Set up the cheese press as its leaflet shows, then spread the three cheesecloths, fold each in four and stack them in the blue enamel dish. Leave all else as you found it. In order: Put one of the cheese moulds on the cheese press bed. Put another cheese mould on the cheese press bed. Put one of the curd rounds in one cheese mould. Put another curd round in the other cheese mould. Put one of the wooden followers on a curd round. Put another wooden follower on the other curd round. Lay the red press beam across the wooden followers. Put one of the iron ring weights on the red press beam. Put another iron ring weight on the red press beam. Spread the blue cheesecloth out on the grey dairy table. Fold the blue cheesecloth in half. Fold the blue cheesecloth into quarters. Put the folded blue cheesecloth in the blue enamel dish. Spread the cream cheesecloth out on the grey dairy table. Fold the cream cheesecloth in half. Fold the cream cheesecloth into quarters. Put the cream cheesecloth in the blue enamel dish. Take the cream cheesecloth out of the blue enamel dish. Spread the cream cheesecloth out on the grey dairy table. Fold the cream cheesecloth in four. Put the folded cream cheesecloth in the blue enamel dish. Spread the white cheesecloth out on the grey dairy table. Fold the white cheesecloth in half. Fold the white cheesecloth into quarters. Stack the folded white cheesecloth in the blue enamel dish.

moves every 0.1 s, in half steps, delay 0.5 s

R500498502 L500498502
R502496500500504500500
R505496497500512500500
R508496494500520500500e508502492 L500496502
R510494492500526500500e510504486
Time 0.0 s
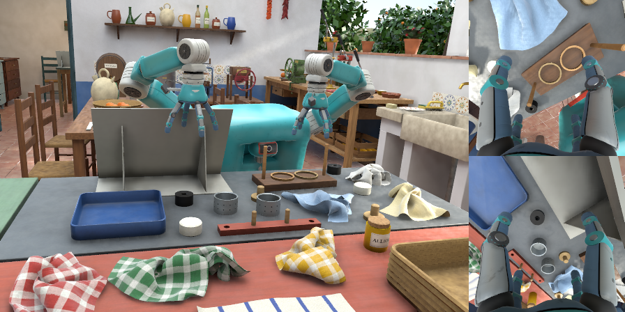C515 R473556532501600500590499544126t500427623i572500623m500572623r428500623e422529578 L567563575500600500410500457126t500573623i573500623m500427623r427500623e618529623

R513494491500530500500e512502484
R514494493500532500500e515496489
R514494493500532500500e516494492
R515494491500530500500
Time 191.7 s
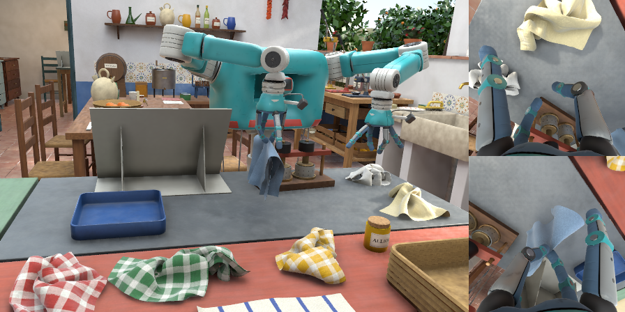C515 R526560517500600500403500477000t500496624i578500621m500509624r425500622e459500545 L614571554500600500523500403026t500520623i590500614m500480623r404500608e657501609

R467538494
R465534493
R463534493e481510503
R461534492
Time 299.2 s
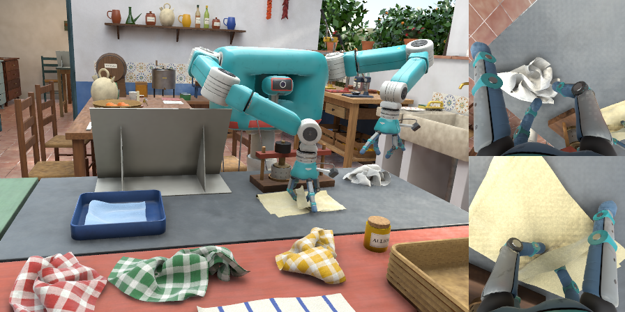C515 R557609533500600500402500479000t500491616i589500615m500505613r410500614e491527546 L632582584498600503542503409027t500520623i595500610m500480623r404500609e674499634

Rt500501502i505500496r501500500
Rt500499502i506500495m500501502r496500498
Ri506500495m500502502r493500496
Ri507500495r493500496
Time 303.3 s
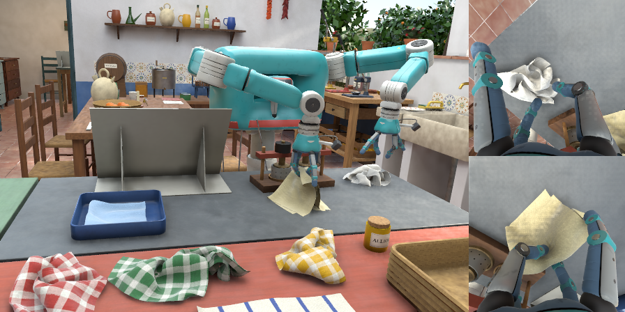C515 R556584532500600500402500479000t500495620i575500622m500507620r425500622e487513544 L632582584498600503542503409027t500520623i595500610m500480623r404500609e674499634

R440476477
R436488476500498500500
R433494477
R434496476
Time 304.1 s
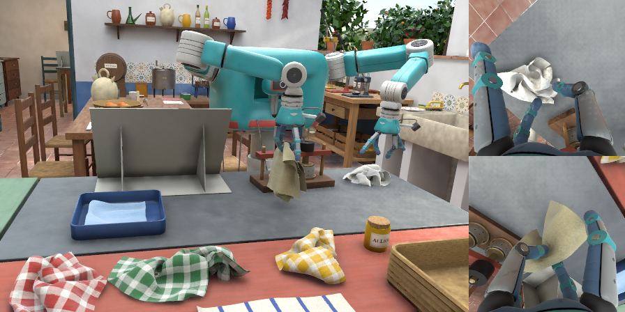C515 R538568525500600500402501478000t500495620i575500622m500507620r425500622e469502543 L632582584498600503542503409027t500520623i595500610m500480623r404500609e674499634

R433496477
R433496477
R433498477
R433498477
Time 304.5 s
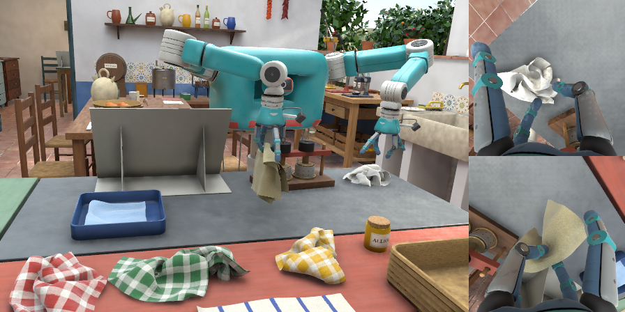C515 R524568519500600500402500478000t500495620i575500622m500507620r425500622e457502545 L632582584498600503542503409027t500520623i595500610m500480623r404500609e674499634

R433498479
R433498481e458494519
R433500481e460496519
R433502481e465496518
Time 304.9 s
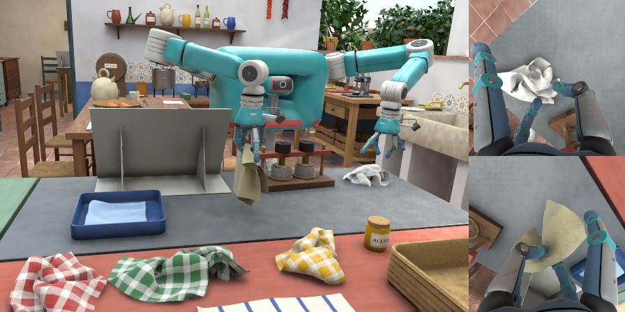C515 R510568514500600500403500477000t500495620i575500622m500507620r425500622e446502547 L632582584498600503542503409027t500520623i595500610m500480623r404500609e674499634

R433502481
R434500482
R438500485
R446500487
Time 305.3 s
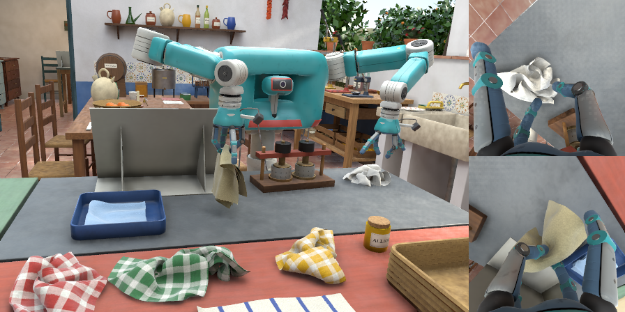C515 R495568510500600500403500477000t500495620i575500622m500507620r425500622e437501551 L632582584498600503542503409027t500520623i595500610m500480623r404500609e674499634

R457500489
R469498492
R484498498
hold
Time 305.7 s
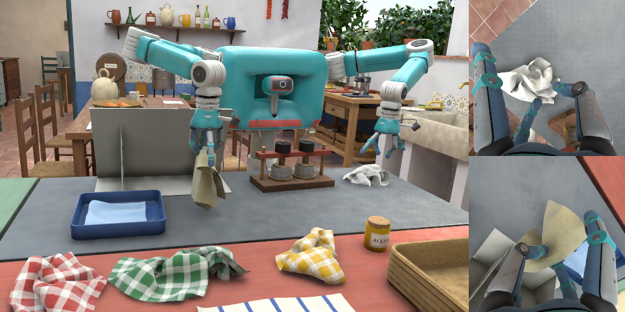C515 R481569505500600500403500477000t500495620i575500622m500507620r425500622e430501555 L632582584498600503542503409027t500520623i595500610m500480623r404500609e674499634

hold
hold
hold
hold
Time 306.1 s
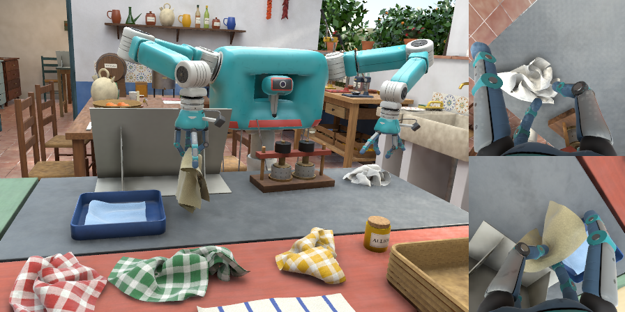C515 R474569504500600500403500477000t500495620i575500622m500507620r425500622e427502557 L632582584498600503542503409027t500520623i595500610m500480623r404500609e674499634

hold
hold
hold
hold
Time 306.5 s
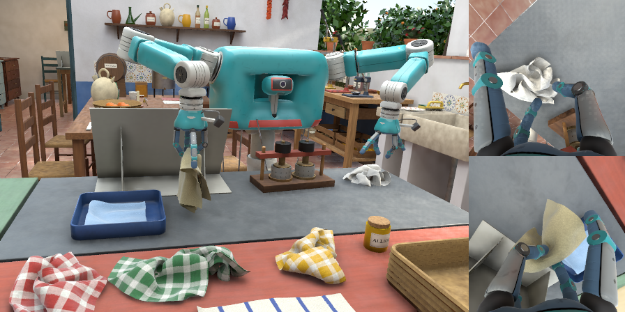C515 R474570504500600500403500477000t500495620i575500622m500507620r425500622e427502557 L632582584498600503542503409027t500520623i595500610m500480623r404500609e674499634

hold
hold
hold
hold
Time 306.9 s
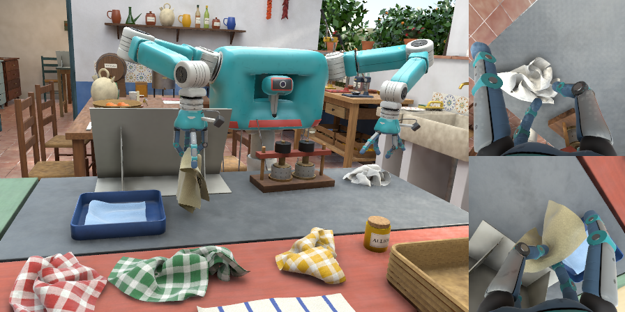C515 R474570504500600500403500477000t500495620i575500622m500507620r425500622e427502557 L632582584498600503542503409027t500520623i595500610m500480623r404500609e674499634

hold
hold
hold
hold
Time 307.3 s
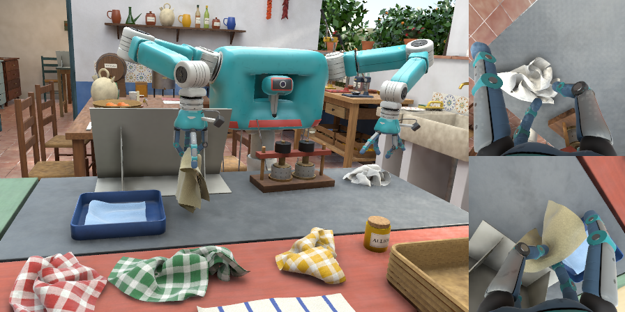C515 R474570504500600500403500477000t500495620i575500622m500507620r425500622e427502557 L632582584498600503542503409027t500520623i595500610m500480623r404500609e674499634

hold
hold
hold
hold
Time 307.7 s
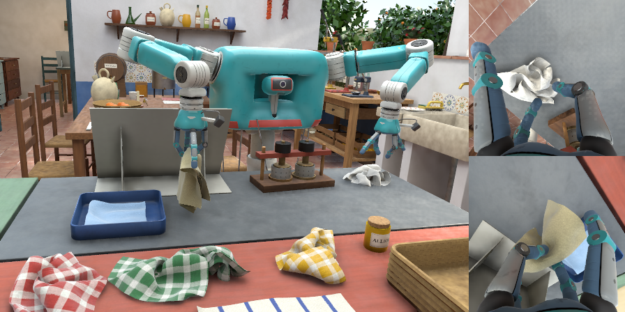C515 R474570504500600500403500477000t500495620i575500622m500507620r425500622e427502557 L632582584498600503542503409027t500520623i595500610m500480623r404500609e674499634

hold
R488500497
R476502496
R465506493
R457508491
R455508491
R455508491
R455510491
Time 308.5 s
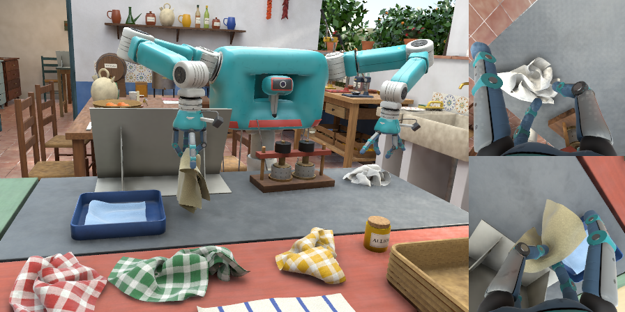C515 R472570503500600500403500477000t500495620i575500622m500507620r425500622e426502558 L632582584498600503542503409027t500520623i595500610m500480623r404500609e674499634

R455512491
R453514490
R455514491500500502500
R457516491
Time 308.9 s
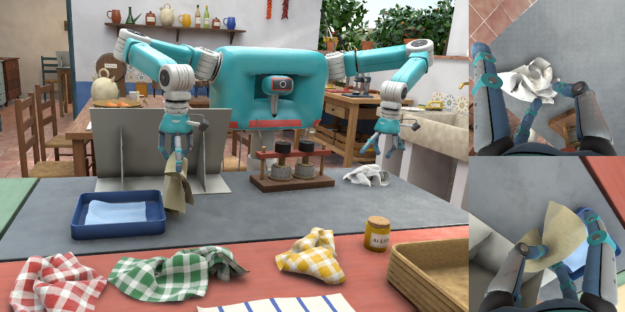C515 R462572501500600500403500477000t500495620i575500622m500507620r425500622e423503560 L632582584498600503542503409027t500520623i595500610m500480623r404500609e674499634

R457516489499500504500
R457516491499500504500
R459518492499500504500
R461516492499500504500
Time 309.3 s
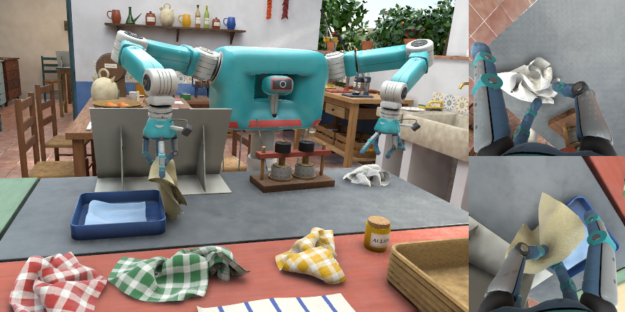C515 R453576499499600500403499477000t500495620i575500622m500507620r425500622e421505562 L632582584498600503542503409027t500520623i595500610m500480623r404500609e674499634

R467516494499500504500
R474512496
R482506498500500502500
R490502500
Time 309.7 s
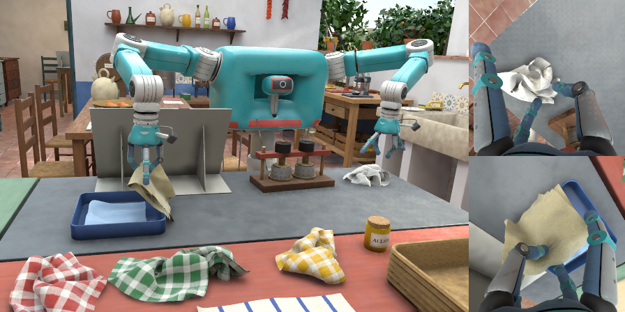C515 R443580496497600500403497477000t500495620i575500622m500507620r425500622e420507562 L632582584498600503542503409027t500520623i595500610m500480623r404500609e674499634

hold
hold
hold
hold
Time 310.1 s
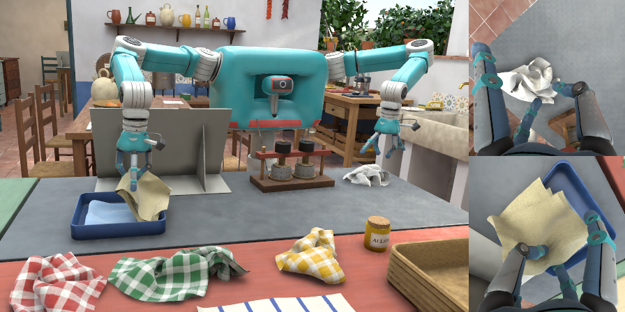C515 R438583495495600499403495477000t500495620i575500622m500507620r425500622e420509562 L632582584498600503542503409027t500520623i595500610m500480623r404500609e674499634

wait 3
R492502500
R484508498500500502500
R476514496499500504500
R472518495499500506500
R470520495499500506500
R468520494498498508500
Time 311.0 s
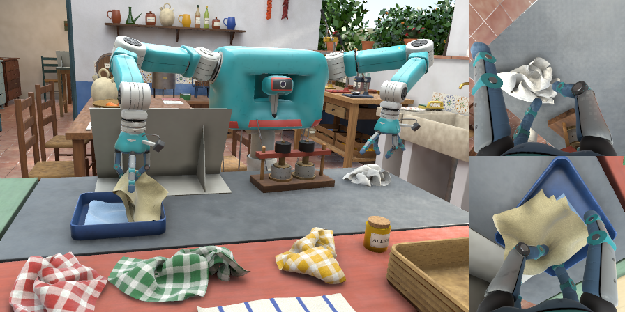C515 R437584495495600499403495477000t500495620i575500622m500507620r425500622e420509562 L632582584498600503542503409027t500520623i595500610m500480623r404500609e674498634

R470520495496498507500
R470522495497500505500m500469471
R472522495499500506500e508508492
R473524493499500506500
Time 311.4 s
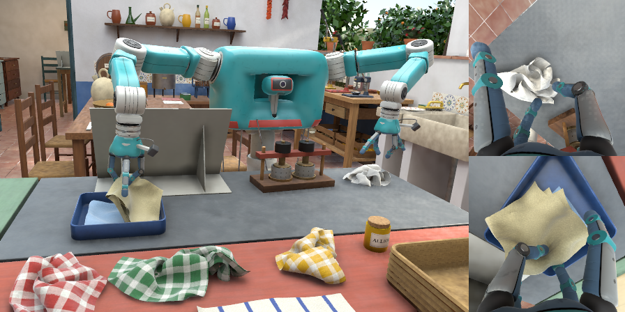C515 R432587494492600499403492477000t500495620i575500622m500507620r425500622e420511561 L632582584498600503542503409027t500520623i595500610m500480623r404500609e674499634

R475524494499500506500
R476528496499500504500
R478524497499500504500
R482522498499500504500
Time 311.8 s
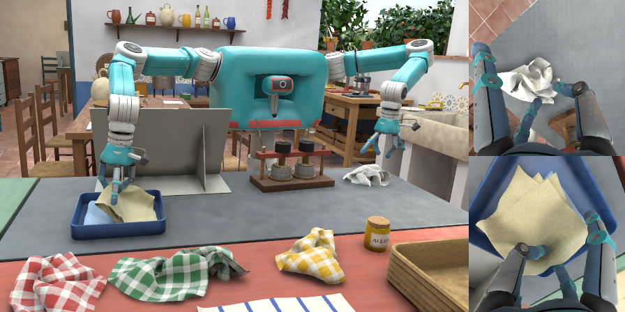C515 R425593492487599497404487477000t500495620i575500622m500508620r425500622e421514560 L632582584498600503542503409027t500520623i595500610m500480623r404500609e674498634

R486516499
R490510500498500501500
R494504501
hold
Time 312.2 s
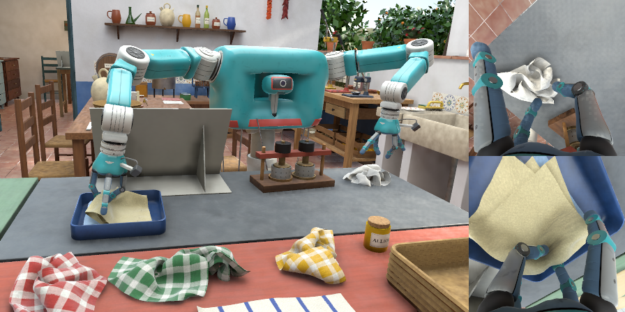C515 R420599491484599496404483477000t500495620i575500622m500508620r425500622e423518559 L632582584498600503542503409027t500520623i595500610m500480623r404500609e674498634

hold
hold
Rt500493502m500499499
Rt500485504m500511503
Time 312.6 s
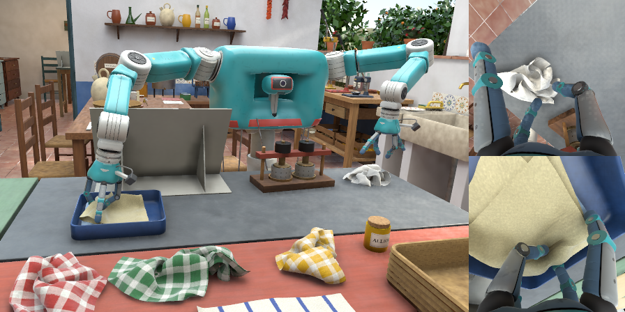C515 R417602490482598496404481477000t500495620i575500622m500508620r425500622e424520559 L632582584498600503542503409027t500520623i595500610m500480623r404500609e674498634

hold
Rm500512503
Rm500507502
Rt500499500
hold
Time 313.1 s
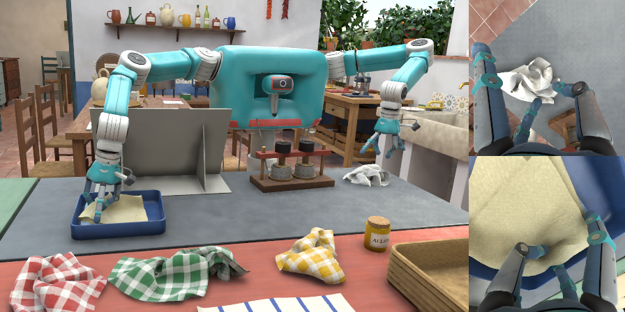C515 R417603490482598495404481477004t500490621i575500622m500507620r425500622e424520559 L632582584498600503542503409027t500520623i595500610m500480623r404500609e674498634

hold
hold
R498484500
R494470499
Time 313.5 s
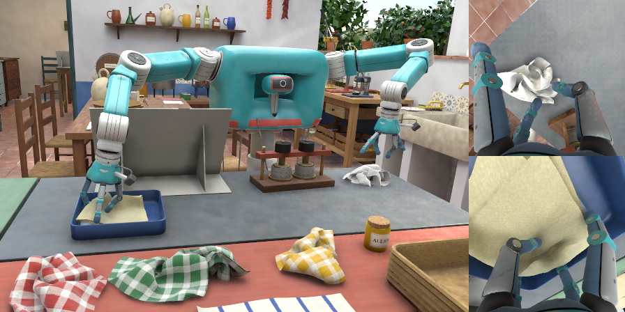C515 R417603490482598495404481477026t500480623i575500622m500520623r425500622e424520559 L632582584498600503542503409027t500520623i595500610m500480623r404500609e674498634

R490456500500500502500
R489448501499500504500
R495444503499500504500
R505446505
R517450508501500496500
R526452511502500492500
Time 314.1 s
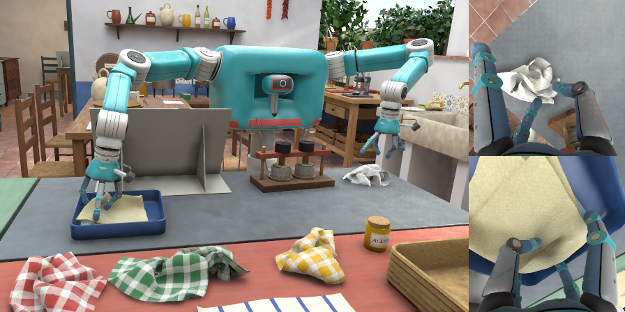C515 R416599490481598496405481477026t500480623i575500622m500520623r425500622e423517559 L632582584498600503542503409027t500520623i595500610m500480623r404500609e674498634

R534456512502500492500
R538460513504500493500
R542466514502500492500
R544470515502502492500
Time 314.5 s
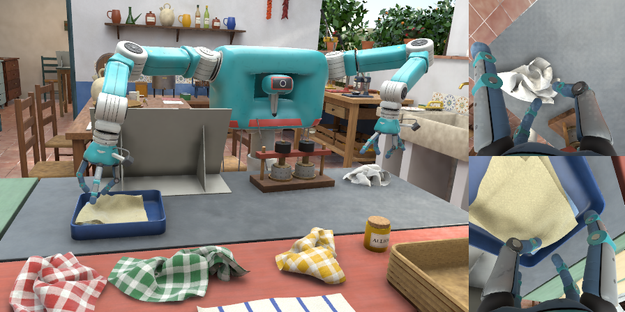C515 R416588490480598495405479477026t500480623i575500622m500520623r425500622e420511562 L632582584498600503542503409027t500520623i595500610m500480623r404500609e674498634

R548476516502502492500
R550482514502504492500
R551486517501504494500
R551488517501504494500
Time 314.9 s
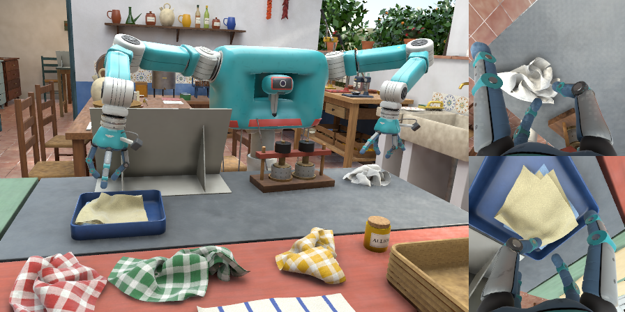C515 R424579493485599497404485477026t500480623i575500622m500520623r425500622e418506564 L632582584498600503542503409027t500520623i595500610m500480623r404500609e674498634

R552488515501504494500
R552488515501504494500
R551488517501504496500
R551490517501504496500
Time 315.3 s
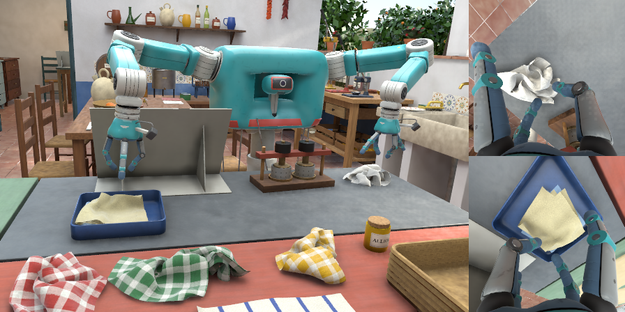C515 R434575496491600498403491479026t500480623i575500622m500520623r425500622e418504564 L632582584498600503542503409027t500520623i595500610m500480623r404500609e674498634

R552490515501504494500e509490496
R552488515
R548488514501502496500
R542490512499502496500
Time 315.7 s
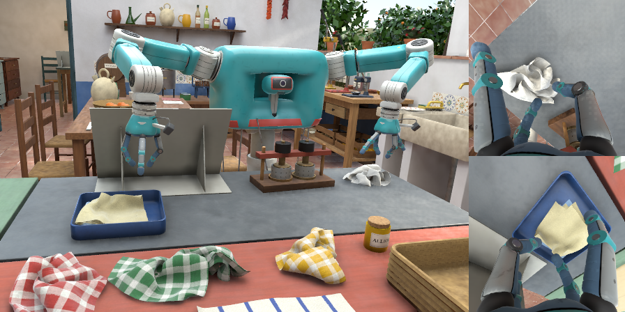C515 R446573499494600499402494481026t500480623i575500622m500520623r425500622e419503564 L632582584498600503542503409027t500520623i595500610m500480623r404500609e674498634

R530494512501502496500
R522494510501502496500
hold
R504496501
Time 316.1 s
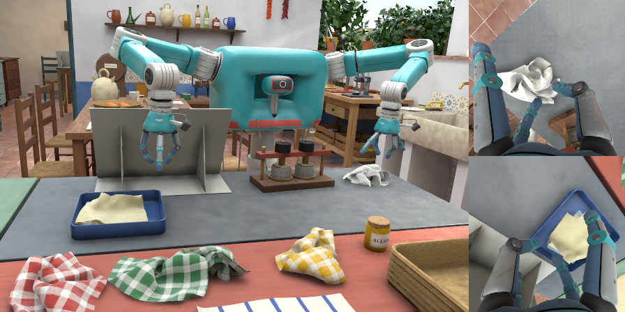C515 R457571502497600500401497484026t500480623i575500622m500520623r425500622e421501562 L632582584498600503542503409027t500520623i595500610m500480623r404500609e674498634

hold
hold
R491500502500508500500t500498500i517500490m500502500r484500490
R483504504500516500500
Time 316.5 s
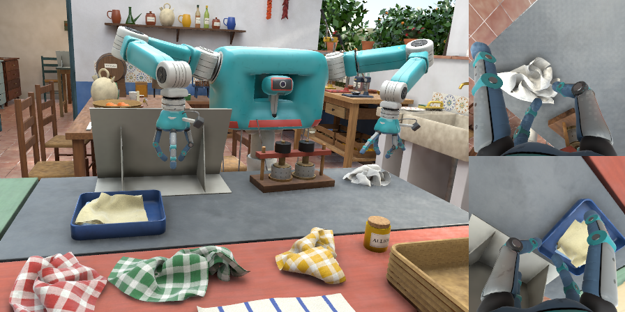C515 R464570504500600500401500485026t500480623i575500622m500520623r425500622e422501562 L632582584498600503542503409027t500520623i595500610m500480623r404500609e674498634

R474508504500524500500
R470510503500530500500i510500492r491500493
R467512502500532502500i506500495r494500495
R466512504500532502500
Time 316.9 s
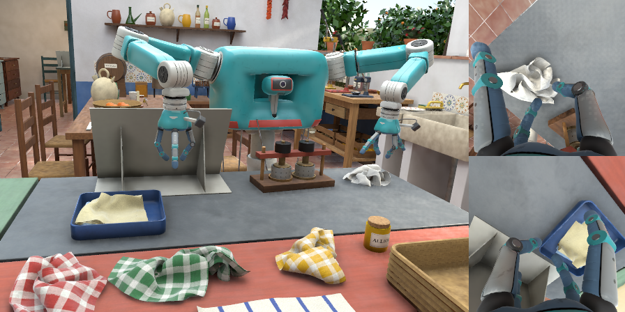C515 R463570504500600500401500487027t500480623i578500621m500520623r422500621e422501562 L632582584498600503542503409027t500520623i595500610m500480623r404500609e674498634

R466510504500532500500
R468510504500532500500
R470512503500532500500
R468512503500532500500
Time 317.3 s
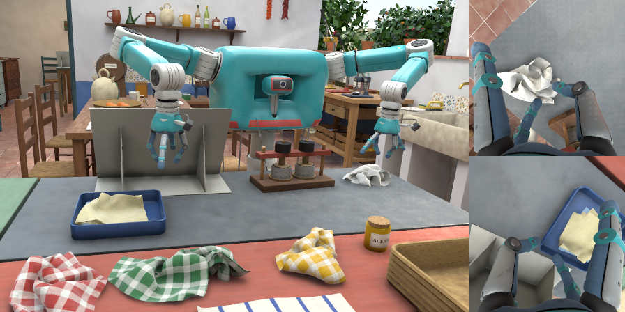C515 R457573504500600501400500508030t500478623i594500610m500522623r407500611e420502564 L632582584498600503542503409027t500520623i595500610m500480623r404500609e674499634

R468510503498532500500
R470510503498532500500
R474512504500532500500
R472514504500534502500
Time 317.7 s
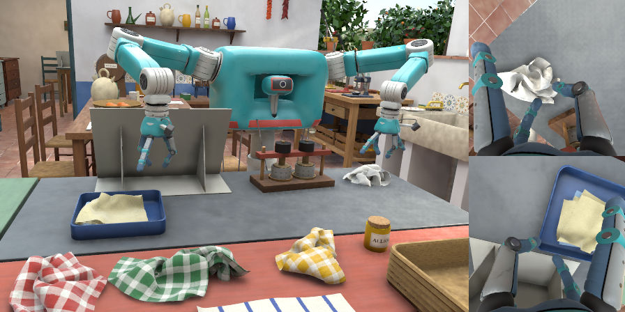C515 R450576505500600501405500532030t500478623i596500609m500522623r405500609e417503566 L632582584498600503542503409027t500520623i595500610m500480623r404500609e674498634

R468516503500534502500
R466518504500532500500
R466522504500532500500
R467524502500532500500
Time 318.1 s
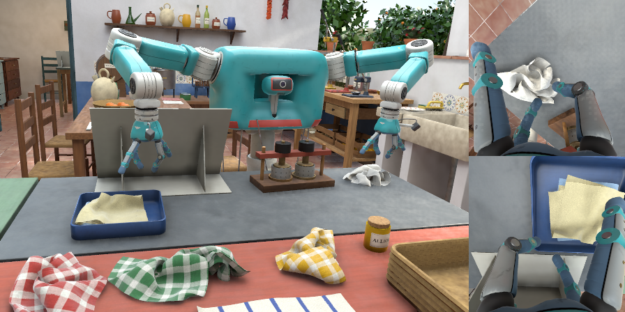C515 R444579505500600500415500553030t500478623i596500609m500522623r405500609e415503568 L632582584498600503542503409027t500520623i595500610m500480623r404500609e674498634

R468524503500532500500e497504503
R470524503500530500500e500502500
R475522502500528500500
R479520501500526502500
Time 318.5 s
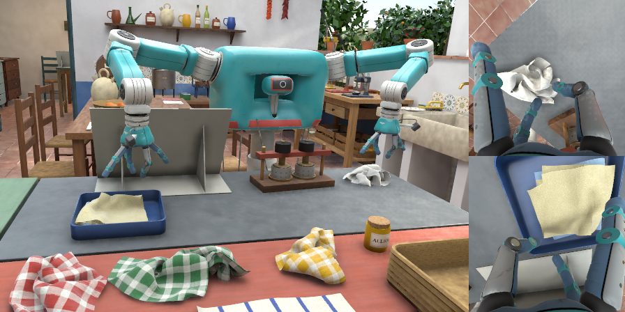C515 R437583505500600500431500573030t500478623i596500609m500522623r405500609e413505569 L632582584498600503542503409027t500520623i595500610m500480623r404500609e674498634

R483516502500520502500
R487510503498514500500
R493504502500508500500
hold
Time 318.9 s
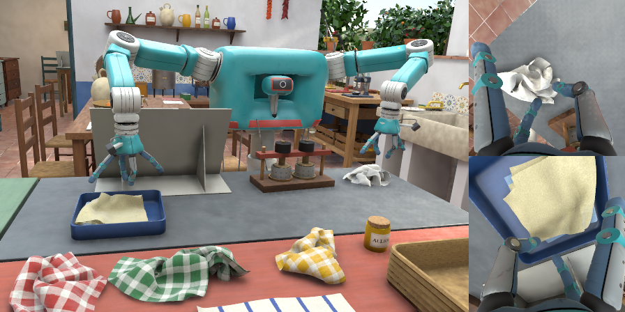C515 R431589506500600501450500586030t500478623i596500609m500522623r405500609e413506569 L632582584498600503542503409027t500520623i595500610m500480623r404500609e674499634

R500496502500500500500
hold
R500498502
R498506500
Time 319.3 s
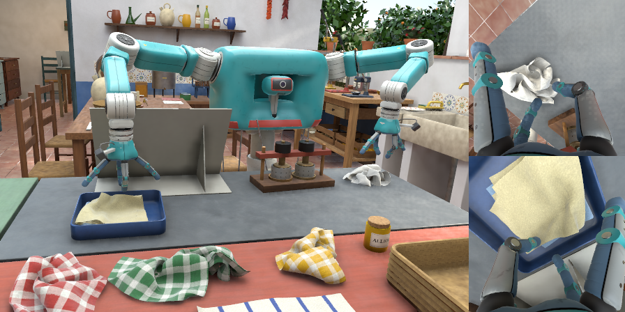C515 R428592506500600500460500592030t500478623i596500609m500522623r405500609e413507569 L632582584498600503542503409027t500520623i595500610m500480623r404500609e674499634

R496516499
R494526499
R492534500
R494534501
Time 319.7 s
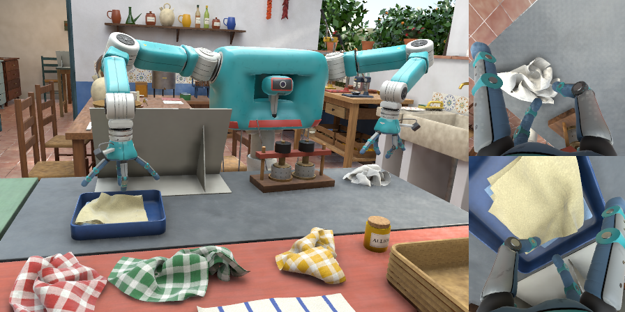C515 R428592506500600500460500592030t500478623i596500609m500522623r405500609e413507569 L632582584498600503542503409027t500520623i595500610m500480623r404500609e674499634

R498530500
R500522502
R500516502
hold
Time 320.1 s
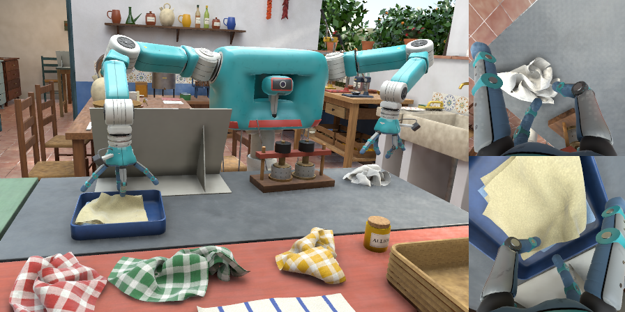C515 R427598505500600501460499592030t500478623i596500609m500522623r405500609e414510568 L632582584498600503542503409027t500520623i595500610m500480623r404500609e674499634

hold
hold
hold
Rt500505500m500495500r499500499
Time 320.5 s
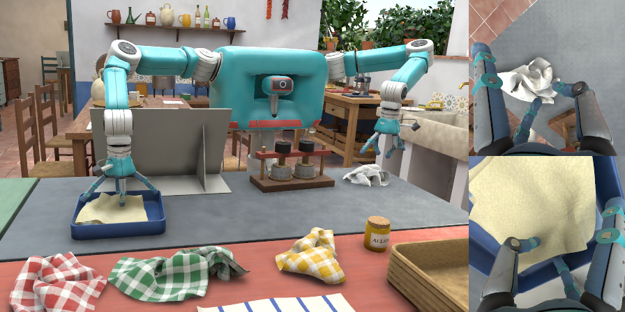C515 R427603505500600501460499592030t500478623i596500609m500522623r405500609e415513566 L632582584498600503542503409027t500520623i595500610m500480623r404500609e674499634

hold
Rt500505500m500494500
Rt500505500m500494500r499500500
R500498502t500505500m500494500
Rt500505500m500494500
Rt500505500m500494500
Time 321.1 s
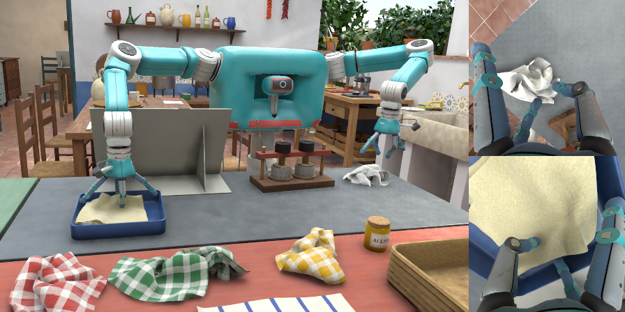C515 R427604505500600501460499592026t500480623i596500609m500520623r405500609e415513566 L632582584498600503542503409027t500520623i595500610m500480623r404500609e674499634

Rt500505500m500494500
Rt500506500m500494500
Rt500506499m500493499
Rt500506499m500492501
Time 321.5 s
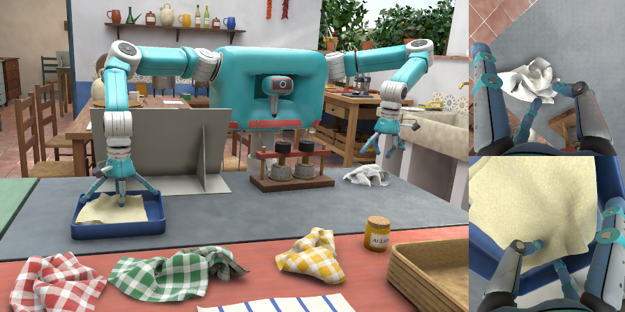C515 R427604505500600500460500592014t500486623i596500609m500514624r403500608e415513566 L632582584498600503542503409027t500520623i595500610m500480623r404500609e674499634

Rt500506499m500492500
Rt500506499m500491499
Rt500504498
Rt500515491i498500502m500473486r501500501
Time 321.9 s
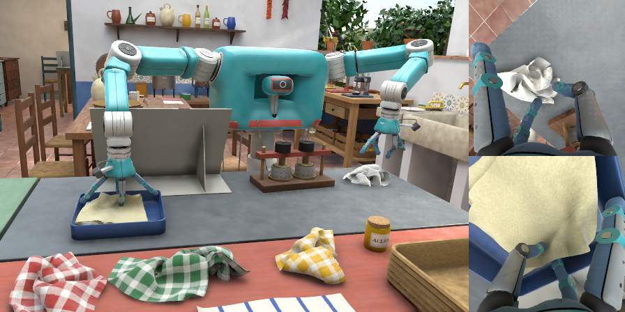C515 R427604505500600500460499592002t500492624i596500609m500508624r404500608e415513566 L632582584498600503542503409027t500520623i595500610m500480623r404500609e674499634

Rt500525481i495500504m500457468r504500503
Rt500533472m500449451r507500505
Ri495500504
Ri495500504r505500504
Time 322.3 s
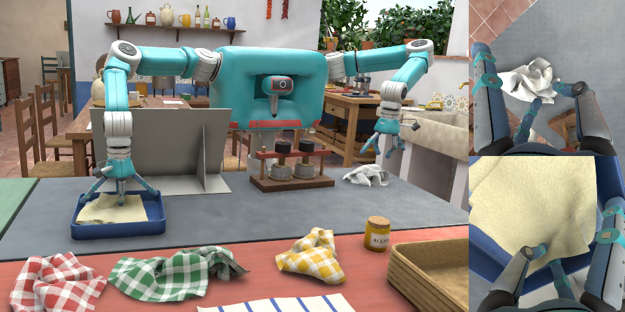C515 R427604505500600501460499592000t500494625i596500609m500507628r404500608e415513566 L632582584498600503542503409027t500520623i595500610m500480623r404500609e674499634

Ri495500504r506500504
Ri494500504
Ri494500504r506500504
Ri494500504r506500503
